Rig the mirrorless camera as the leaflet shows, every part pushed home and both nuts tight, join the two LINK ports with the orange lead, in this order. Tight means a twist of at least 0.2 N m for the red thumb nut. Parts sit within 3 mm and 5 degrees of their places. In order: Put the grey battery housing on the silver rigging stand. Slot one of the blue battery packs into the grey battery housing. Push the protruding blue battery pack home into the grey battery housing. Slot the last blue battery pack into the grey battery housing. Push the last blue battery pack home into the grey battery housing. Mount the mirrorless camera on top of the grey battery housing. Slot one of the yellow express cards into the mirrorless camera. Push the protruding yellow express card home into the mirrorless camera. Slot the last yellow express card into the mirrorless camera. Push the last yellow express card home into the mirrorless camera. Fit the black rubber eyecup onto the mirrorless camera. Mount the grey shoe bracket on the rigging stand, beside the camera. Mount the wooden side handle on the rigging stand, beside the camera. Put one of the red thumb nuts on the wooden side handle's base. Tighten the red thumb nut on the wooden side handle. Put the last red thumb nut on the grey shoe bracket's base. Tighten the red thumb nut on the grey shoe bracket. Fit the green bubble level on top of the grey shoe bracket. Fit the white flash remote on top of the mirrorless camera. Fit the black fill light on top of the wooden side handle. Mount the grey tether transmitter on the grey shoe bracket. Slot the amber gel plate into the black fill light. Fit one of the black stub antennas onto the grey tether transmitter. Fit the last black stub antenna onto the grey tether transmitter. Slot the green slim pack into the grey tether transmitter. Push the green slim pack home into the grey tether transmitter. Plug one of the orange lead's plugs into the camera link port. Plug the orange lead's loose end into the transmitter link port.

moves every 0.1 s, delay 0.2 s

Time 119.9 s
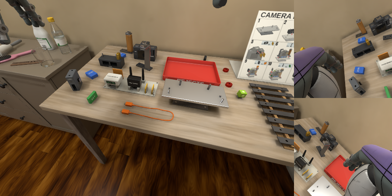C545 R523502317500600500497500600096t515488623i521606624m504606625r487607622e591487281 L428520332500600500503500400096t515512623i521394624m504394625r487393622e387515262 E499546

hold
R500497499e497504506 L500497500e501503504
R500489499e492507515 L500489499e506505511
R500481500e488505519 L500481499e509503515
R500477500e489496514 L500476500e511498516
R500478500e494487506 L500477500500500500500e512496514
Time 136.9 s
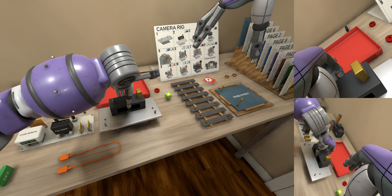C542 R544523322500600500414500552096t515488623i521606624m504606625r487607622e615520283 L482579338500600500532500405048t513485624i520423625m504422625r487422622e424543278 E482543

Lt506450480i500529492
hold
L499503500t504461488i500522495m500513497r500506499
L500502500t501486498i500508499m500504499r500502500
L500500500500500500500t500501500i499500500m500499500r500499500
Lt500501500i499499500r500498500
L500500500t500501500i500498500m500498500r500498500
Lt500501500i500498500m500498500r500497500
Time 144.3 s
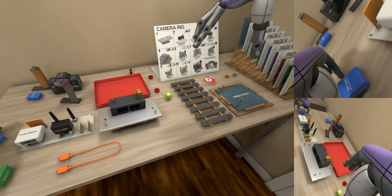C542 R544523322500600500414500552096t515488623i521606624m504606625r487607622e615520283 L356601308474597502489500401037t515489624i515418625m506456574r490460566e381539213 E482543

Lt500494500i500505500
hold
Li500505500
Lt500496500i500505500
Lt500497500i500505500
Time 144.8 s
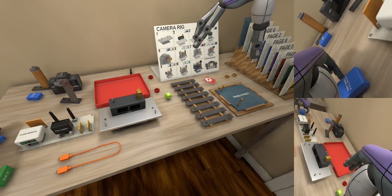C542 R544523322500600500414500552096t515488623i521606624m504606625r487607622e615520283 L356601308474597503489500401029t515483624i515423625m506456574r490460566e381539212 E482543

Lt500497500i500505500
Lt500496500i500505500
Lt500496500i500504500
Lt500499500i500502500
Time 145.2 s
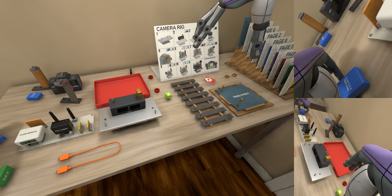C542 R544523322500600500414500552096t515488623i521606624m504606625r487607622e615520283 L356601308474597503489500401022t515480624i515429625m507456574r490460566e381539212 E482543

Lt501494499i501506499m500500499r500500499
Lt501487497i502513497m500500497r500500497
Lt501482496i502518495
Lm500500497r500500497
Lt501482496i502519495m500500497r500500497
Lm500500497
Lm500500497r500500497
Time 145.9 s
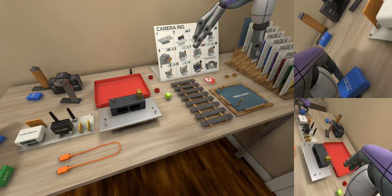C542 R544523322500600500414500552096t515488623i521606624m504606625r487607622e615520283 L356601308474597503489500401020t515478624i515431625m507456570r490460562e381539212 E482543

Lm500500497r500499497
L500496500
L500489501m500500497r500499497
L505480500500498500500
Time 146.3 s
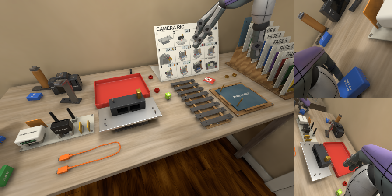C542 R544523322500600500414500552096t515488623i521606624m504606625r487607622e615520283 L356600308474597502489500401020t515478624i515431625m507456566r490459558e381539212 E482543

L515473497500493500500e498486492
L528471493500488500500t502481495m500499498r500499499e498485489
L540472491500483500500
L548475489499479500500
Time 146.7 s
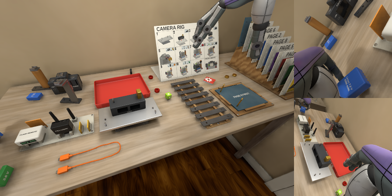C542 R544523323500600500414500552096t515488623i521606624m504606625r487607622e615521283 L362591307474597500498500400020t515478624i515431625m507456564r490458556e381534209 E482543

L549474489500477500500
L548475489500477500500
L549474489500478499500
L550474489499478499500
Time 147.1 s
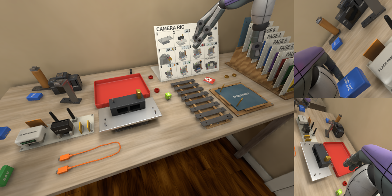C542 R544523323500600500414500552096t515488623i521606624m504606625r487607622e615521283 L381580302474596493529500404020t515478624i515431625m507455563r490457556e381533209 E482543

L549475490499478499500
L549475490499478500500
L550475489499477500500e510492552
L548479491498479499500e512474550
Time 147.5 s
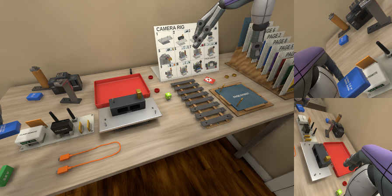C542 R544523322500600500414500552096t515488623i521606624m504606625r487607622e615520283 L402569297478597486557501418020t515478624i515431625m507455563r490457556e382533223 E482543

L545483494498481499500e516453547
Re499503502 L541487496498482499500e521443541
L543492499498479500500e531445545
L549497503499476500500e542452551
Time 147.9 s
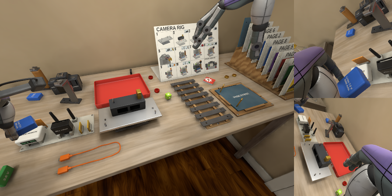C542 R544523322500600500414500552096t515488623i521606624m504606625r487607622e615521284 L420562294484597480577500437020t515478624i515431625m507455563r490457556e388518242 E482543

L552507509499475500500e550463552
L551513513499476500500e553472547
L549518516499477499500e558478542
L549520517500478499500e560484537
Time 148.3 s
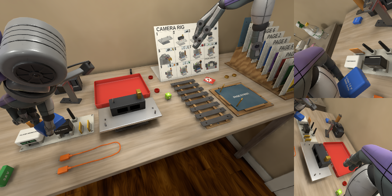C542 R544523322500600500414500552096t515488623i521606624m504606625r487607622e615521284 L441564297491596474594500466020t515478624i515431625m507455563r490457556e407501263 E482543

L549521518501478500500e557496533
L548520518501478500500e552508529
L547521517500478500500e550517526
L547521517500478499500e545527523
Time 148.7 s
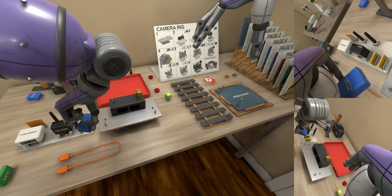C542 R544523323500600500414500552096t515488623i521606624m504606625r487607622e615521284 L462573305499596473600501499020t515478624i515431625m507455563r490457556e431499278 E482543

L545520520500479499500e539541521
Re501498498 L538517522501482500500e532546516
L522513519500488500500e524535510
L506505516e514515504
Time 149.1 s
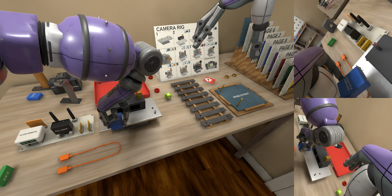C542 R544523322500600500414500552096t515488623i521606624m504606625r487607622e615521284 L480581313507596474596501528020t515478624i515431625m507455563r490457556e448514286 E482543

L497500510501499500500e504503501
Le499500500
hold
hold
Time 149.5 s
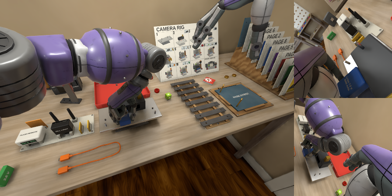C542 R544523323500600500414500552096t515488623i521606624m504606625r487607622e615521283 L482582318508596474595501533020t515478624i515431625m507455563r490457556e452518287 E482543

L501500501503500501500
L502500502504499502500
L501499502
L499499503
